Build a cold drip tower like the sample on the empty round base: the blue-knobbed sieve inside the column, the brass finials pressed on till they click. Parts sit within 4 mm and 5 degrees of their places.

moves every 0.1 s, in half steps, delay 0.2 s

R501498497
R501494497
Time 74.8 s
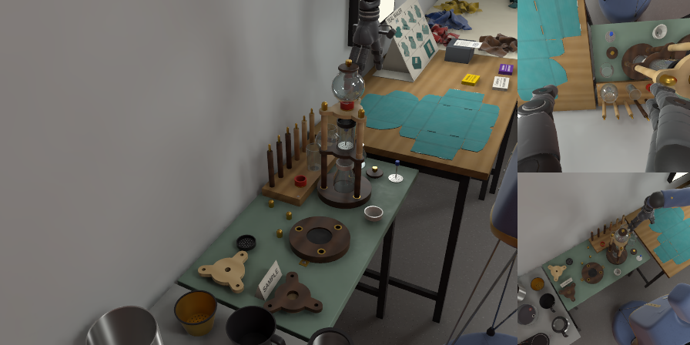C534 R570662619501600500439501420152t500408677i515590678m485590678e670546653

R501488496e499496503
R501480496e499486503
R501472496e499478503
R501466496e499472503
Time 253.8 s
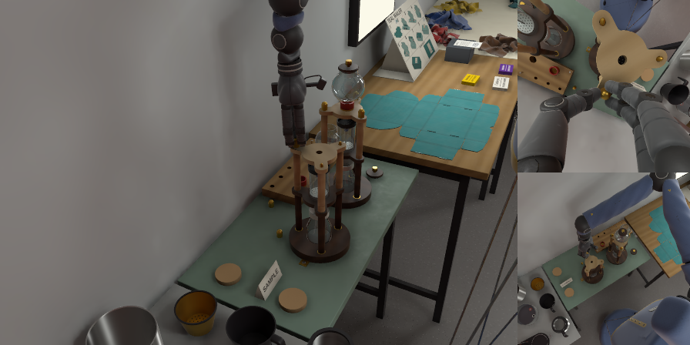C534 R511664529506600494491495401006t500484676i515511678m485514678e572533607

R501492496t500495500i500504500m500505500
R501482497t500493500i500512500m500508500
R501472497503500501500t500496500i500510500
R501472491507498502500i500507500m500504500
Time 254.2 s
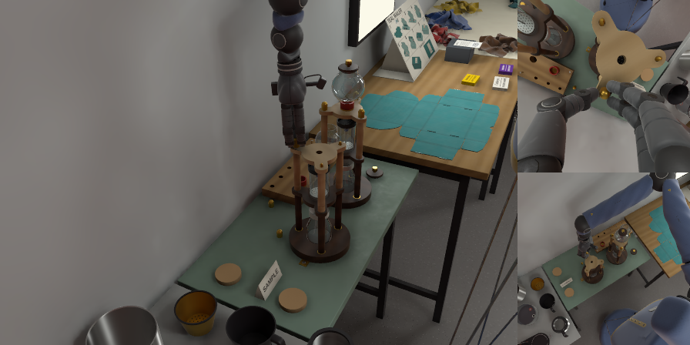C534 R511662529506600494491495401017t500478676i515516678m485519678e572532607

R499476485513498502500i500502500
R499482481519500499500
R499486479522500501500e459468445
R499494479522500503500e453458430
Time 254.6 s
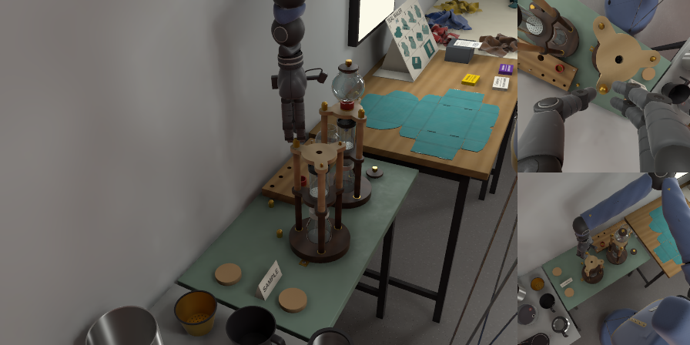C534 R510657527505600503492503400024t500476676i515523678m485522678e568526601

R499498479522498503500e452452420
R501504480522498501500e456464425
R502508482522500501500e458484430
R501510485518500502500e462492437
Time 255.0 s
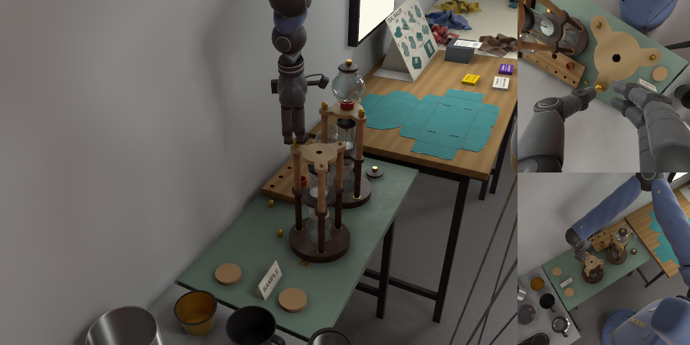C534 R510657524503598519492519402024t500476676i515523678m485522678e558517585

R500508487513500502500e473488448
Re485492469
hold
hold
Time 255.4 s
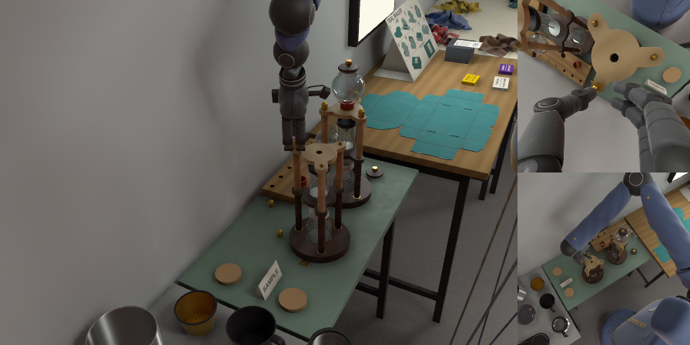C534 R510659522503596528492528404024t500476676i515523678m485522678e552514574

hold
hold
hold
hold
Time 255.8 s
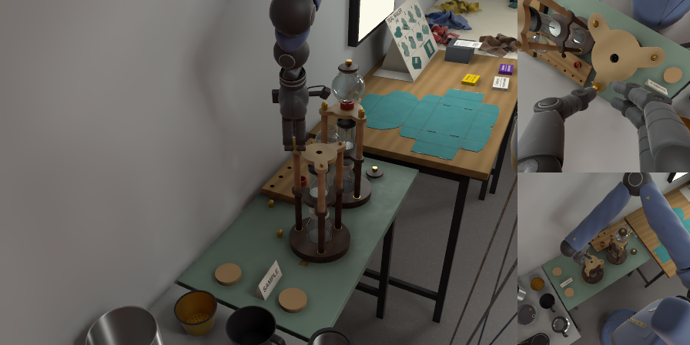C534 R510659522502596528492528404024t500476676i515523678m485522678e552514574

R501498496
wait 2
R501500497
R501502497
R501504497
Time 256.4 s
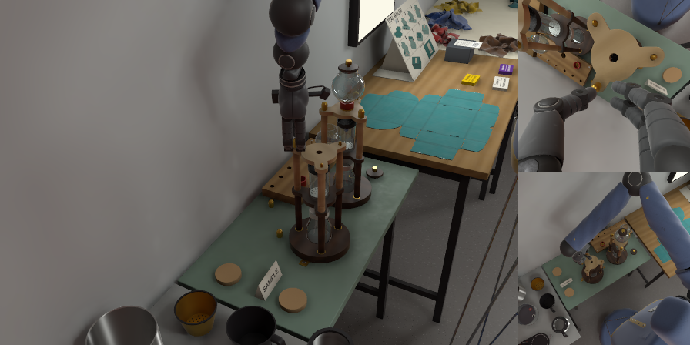C534 R510659522502596528492528404024t500476676i515523678m485522678e552514574

R501506496
R501510497
R501514497
R501520497
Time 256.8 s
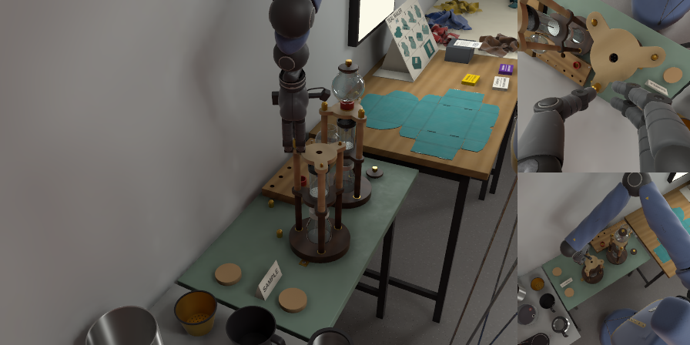C534 R510661522502596528492528404024t500476676i515523678m485522678e552516574

R501524497
R502530499t500501501
R503534501497500499500
R502534499t500502502
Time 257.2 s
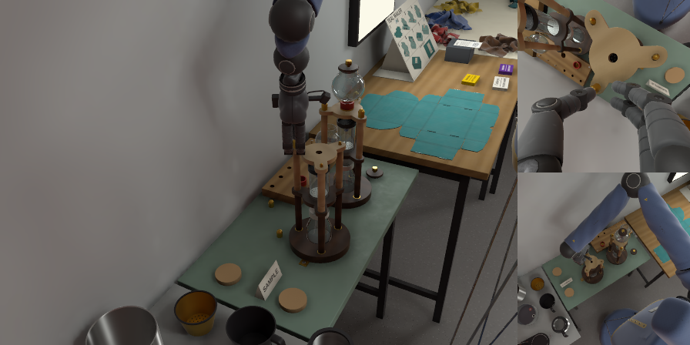C534 R510662522502595530492530405026t500475675i515523678m485522678e550517573

R502534499
Rt500503503
hold
R504530501t500504503
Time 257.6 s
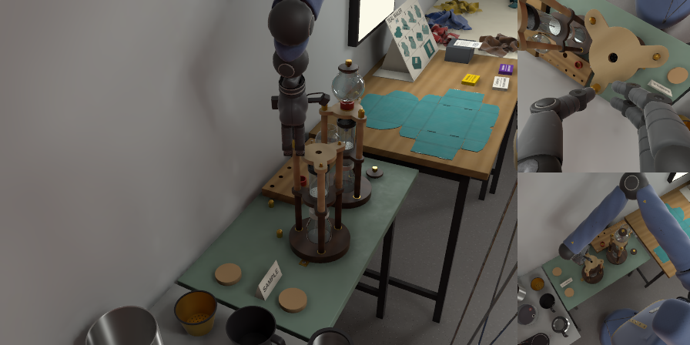C534 R509662522502595532492532406026t500474675i515523678m485522678e549517571

R506518500
R506504500t500505503
R504488501491500499500t500504502
R504476501489500500500e523486534
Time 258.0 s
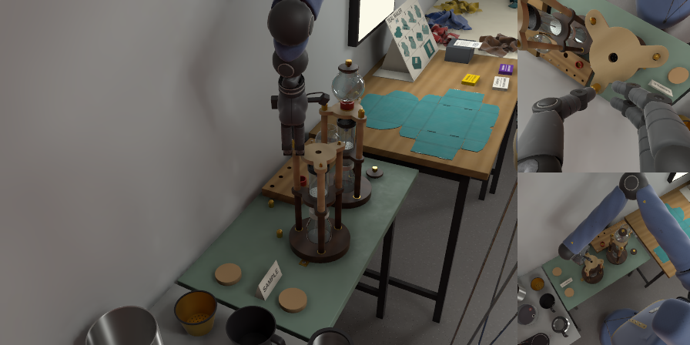C534 R509661522503595531492531405024t500476677i515523678m485522678e550517572

R505474507484500502500t500501500e538484557
R506476511480500503500t500498499
R506486517477500502500t500497498
R504494518475500503500
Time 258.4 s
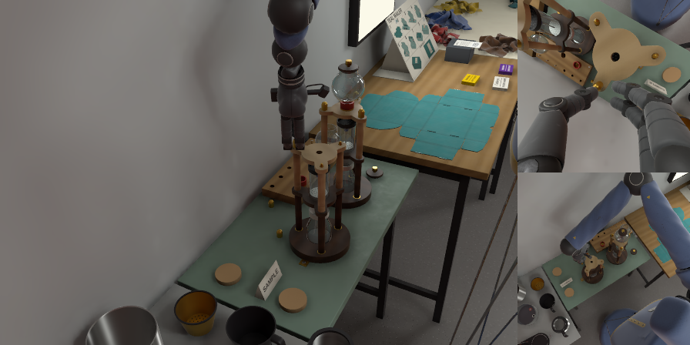C534 R510658523502597523492523403021t500479679i515523678m485522678e557513582

R502502518475500503500
R502508516475500503500
R500514513479500501500
R502518510484500502500
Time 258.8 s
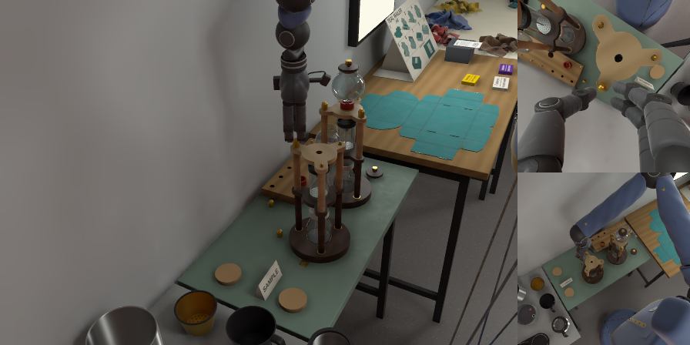C534 R510658528500600504492504400024t500476677i515523678m485522678e568518599

R501524504492500501500
R502526499
R502518495500500500500
hold
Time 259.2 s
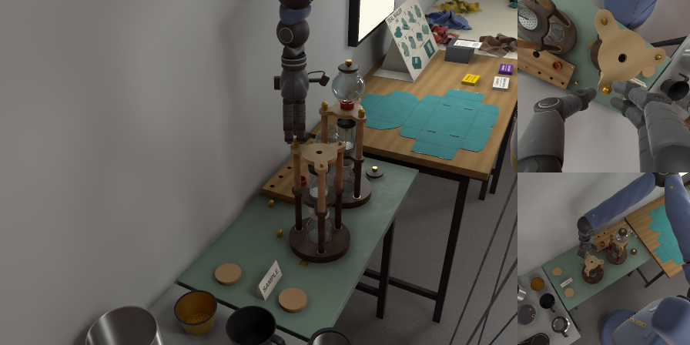C534 R510662529500600496492496400024t500476677i515523678m485522678e572524605

R501498497
hold
hold
hold
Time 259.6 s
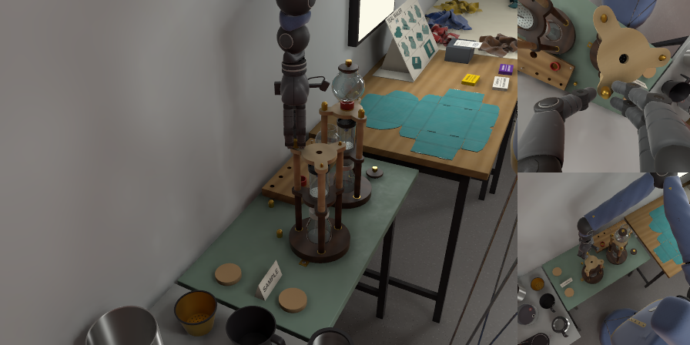C534 R511664529500600496492496400024t500476677i515523678m485522678e572525605

R499500498t500505500i500495500m500496500
R499502498498500501500
Rt500505500i500495500m500496500
Rt500505500i500494500m500496500
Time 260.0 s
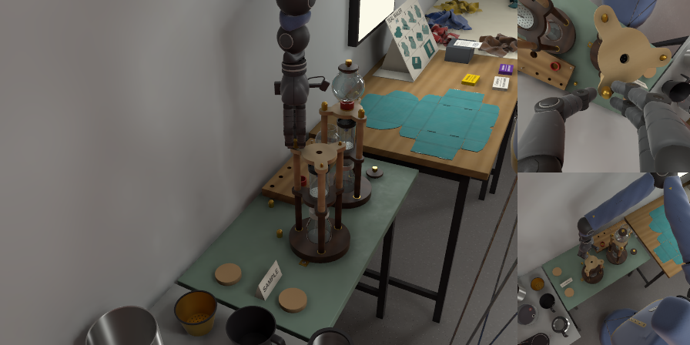C534 R510664529500600495492495400018t500479677i515520678m485520678e572525606

R501498496t500505500i500494500m500496500
Rt500505500i500494500m500496500
Rt500501500i500499500m500496501
Ri500500499m500496500
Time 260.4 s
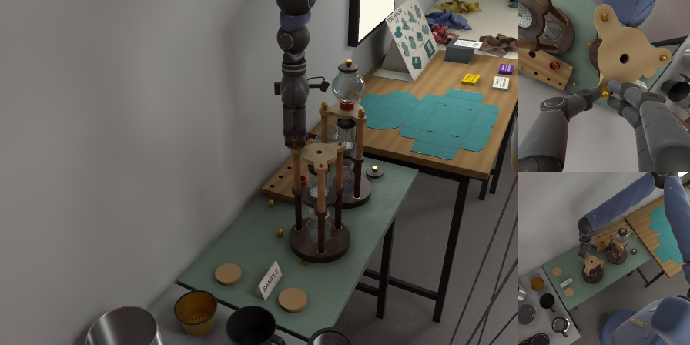C534 R510664529500600495492495400008t500484677i515515679m485516678e573525606

Rt500503498i500496498m500499499
Rt500507497i500494498m500498498
hold
hold
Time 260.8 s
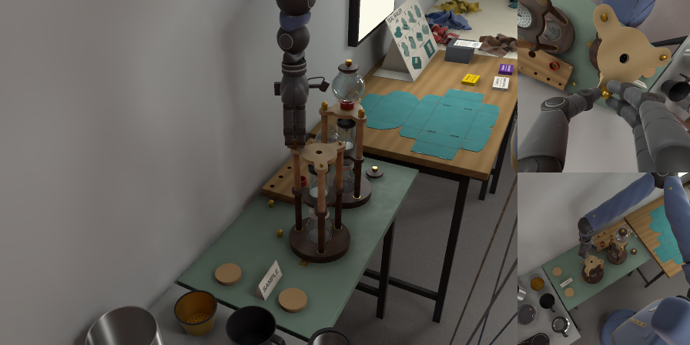C534 R510665529500600495492495400006t500485676i515514678m485515678e573525606

R501492497m500497499
R501490497e499494496
R501490497
R501494496
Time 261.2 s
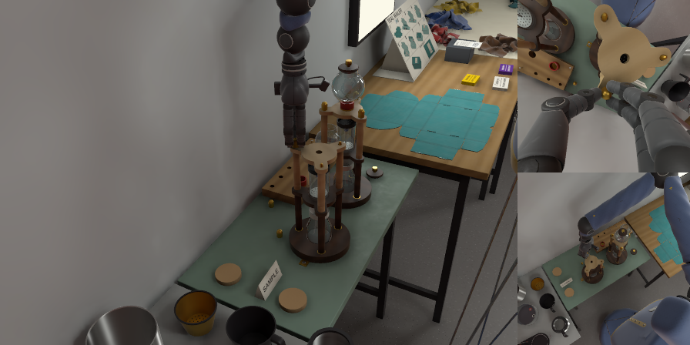C534 R510664529500600495492495400006t500486676i515514678m485515678e573524605

hold
hold
hold
hold
hold
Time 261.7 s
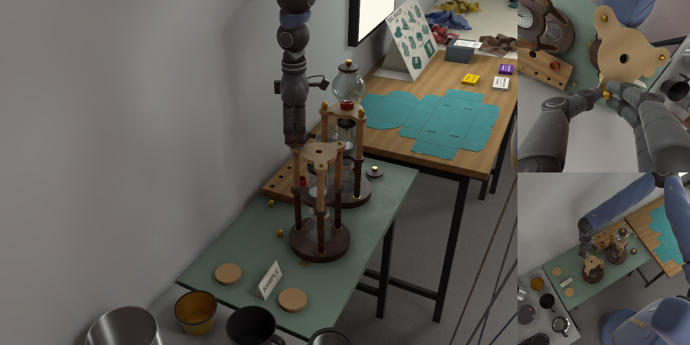C534 R510663529500600495492495400006t500486676i515514678m485515678e573524605

R501496497
hold
hold
R501502497
R501508497
R501506497
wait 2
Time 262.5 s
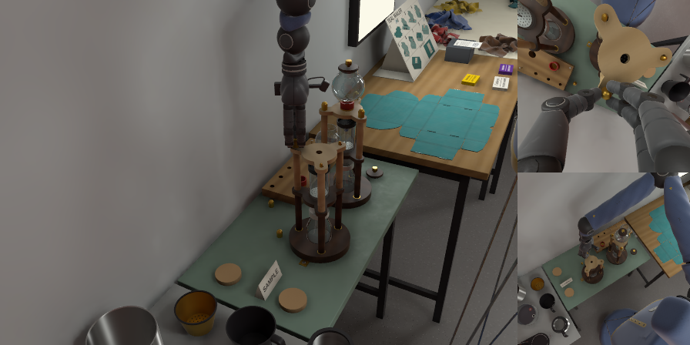C534 R510665529500600495492495400006t500486676i515513678m485515678e572525606

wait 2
Rt500502499i500497499m500498499
Rt500501500i500499500m500499500
R501496497t500499500i500501500m500501500
Rt500497500i500503500m500503500
R501496496t500496500i500504500m500504500
R501492496t500492500i500509500m500508500
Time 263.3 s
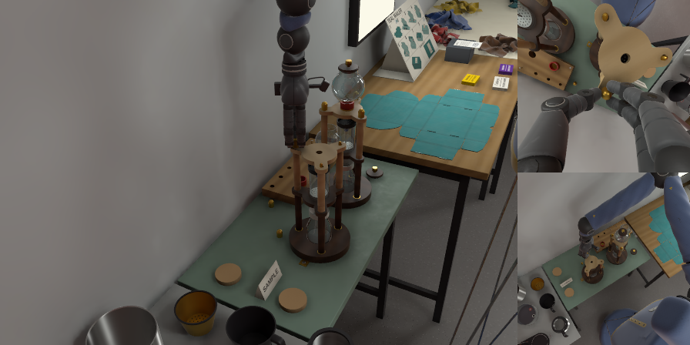C534 R510665529500600495492495400008t500484676i515515679m485516678e573525606

R501478497t500488500i500514499m500513500
R501464497i500510499m500509500
R499450503500498500500i500506500
R494448513500496500500e513468500
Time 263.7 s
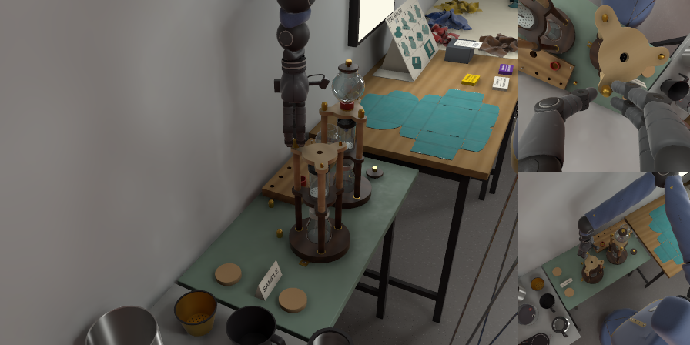C534 R510660529500600495492495400031t500473676i515526678m485527678e574522606

R479466535502492499500e511476502
R465498555502488499500e510498509
R458534566499486498500e501522508
R459558568500482500500e493536505
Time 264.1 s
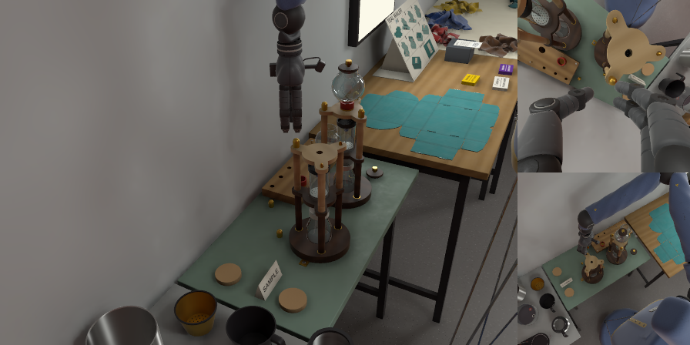C534 R506654537500600495498495400034t500471676i515528678m485528678e577517607

R463574562501480502500e485546499
R465582555501478502500
R470588545501476502500
R476594541503476501500
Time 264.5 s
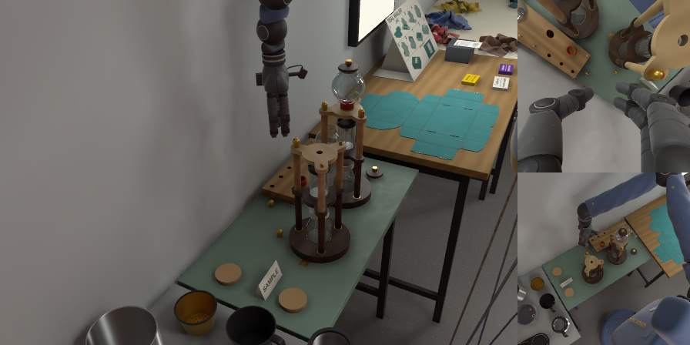C534 R497670551502600494512494401034t500471676i515528678m485528678e574526607

R479598535503476501500e478578493
R481600530501476504500e483592495
R485602524501476504500
R488604519501476502500e483594489
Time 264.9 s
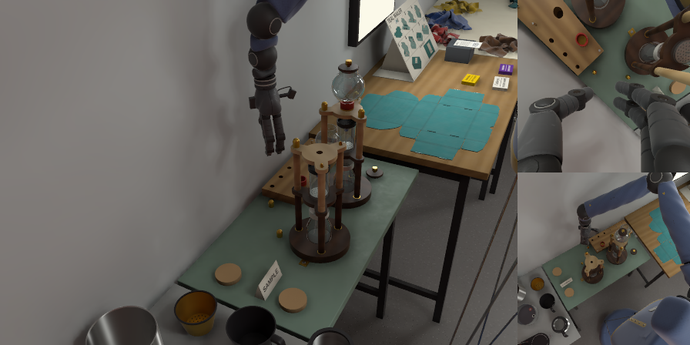C534 R492691560503600495530494405034t500471676i515528678m485528678e570541606

R490604512501480502500e487602488
R495606508501482502500
R498602505501484502500
R498592501501488502500e490586478
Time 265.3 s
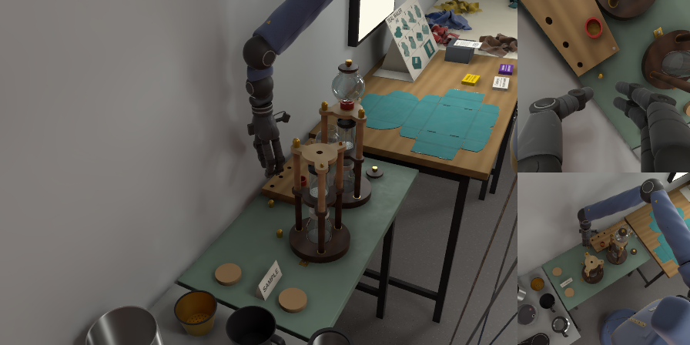C534 R490714564504600495545494411034t500471676i515528678m485528678e566560603

R499568498e502578489
R504546499503498503500e504556492
R502520499
R502504495501500502500
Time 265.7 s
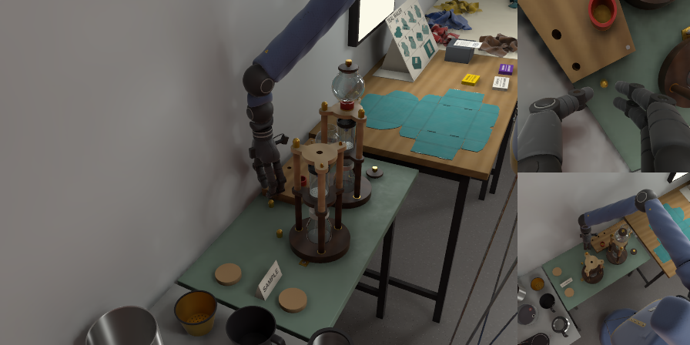C534 R490731565504600496550495414034t500471676i515528678m485528678e566574600

hold
hold
R499508498t500503500i500495500m500496500
R499518498t500504500
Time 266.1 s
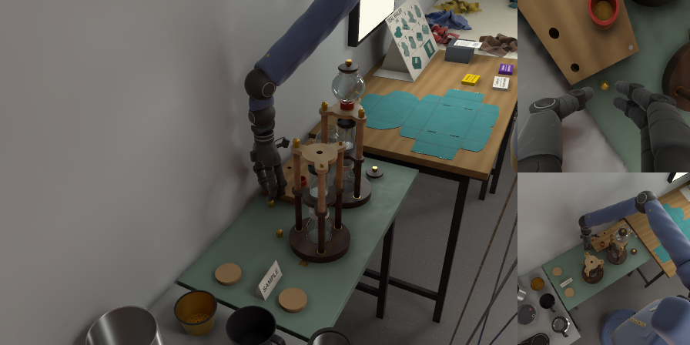C534 R490731565503600496550495414034t500471676i515528678m485528678e566575600

R501530497i500495500m500496500
R502536499t500504500i500495500m500496500
R503534497t500504500i500495500m500496500
R501522497t500504500i500495500m500496500
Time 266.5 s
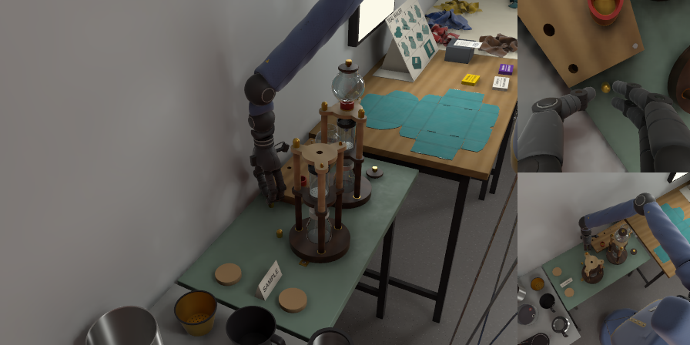C534 R490738565503600496550495414025t500475676i515523678m485524678e565580598

R501510497t500504501i500495500m500496501
Rt500504501i500495500m500496501
R501498497t500504500i500495500m500495500
Rt500506500i500494500m500494500
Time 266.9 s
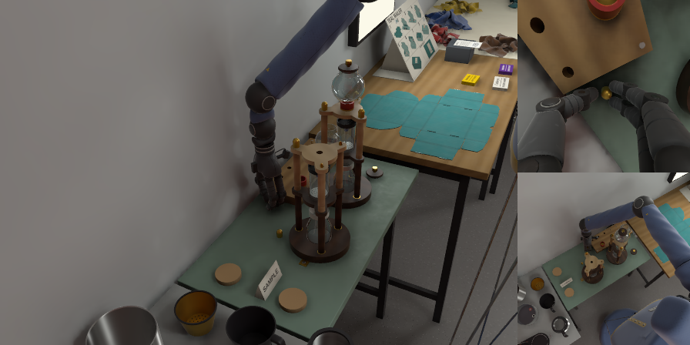C534 R490741565503600496550495414015t500480677i515517678m485519679e565583597

Rt500506500i500494500m500494500
Rt500500499i500499500m500494500
Rt500502499i500497499m500498499
R501496497t500505498i500496498m500497498
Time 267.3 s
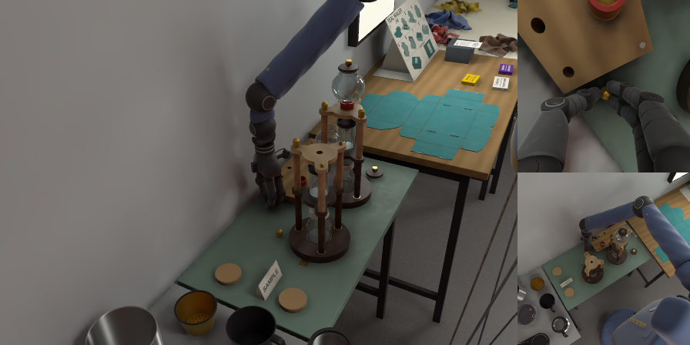C534 R489741565503600496550495414007t500484677i515513679m485514679e565583597

R501482497499502498500t500509497i500494497m500496497
R501462497t500508498
R501438497500504500500t500505498i500496498
R502418495500506500500e508450523
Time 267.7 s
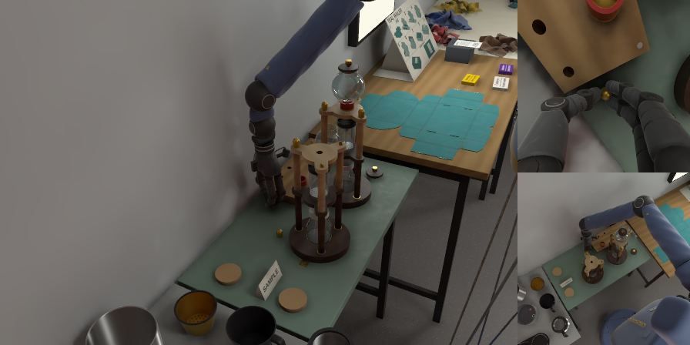C534 R490738565504600496549494413005t500485676i515512678m485514678e566581598

R506404494500510500500t500505498i500496499e509436524
R510396492500512500500e512438528
R513394489500514500500t500506497m500495498e517440528
R516394486499516498500t500507497i500495498m500494498e520442527
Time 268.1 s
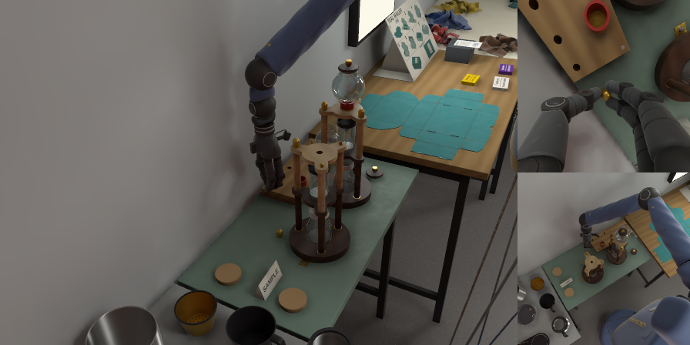C534 R491719564502600496543495410005t500485676i515512678m485514678e569567605

R521394482499516498500i500494498
R527398480499516498500
R530400476501518497500
R535404472499518498500
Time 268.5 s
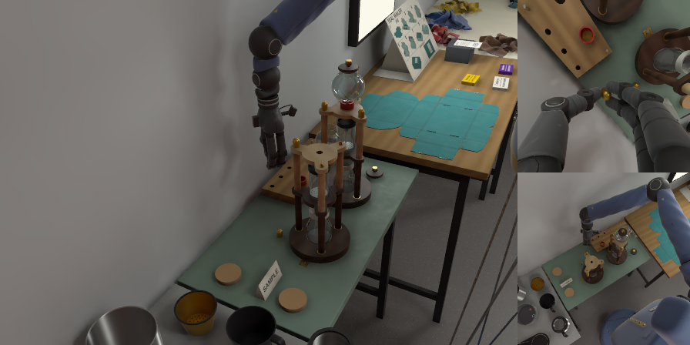C534 R495696561501600496532495405005t500485676i515512678m485514678e575554612

R540406469499518498500e527452522
R545410465499520498500e523450515
R551412460499520498500
R556418456499518498500
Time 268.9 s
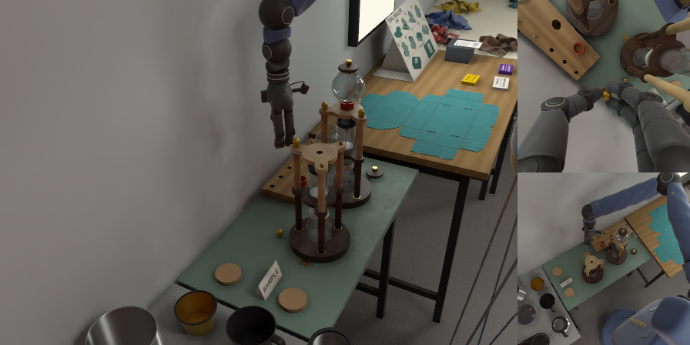C534 R505674554500600496516496401005t500485676i515512678m485514678e582542617

R561424452499518496500
R566432448499516496500
R570442447499516498500e521472511
R575450443499516498500e515476505
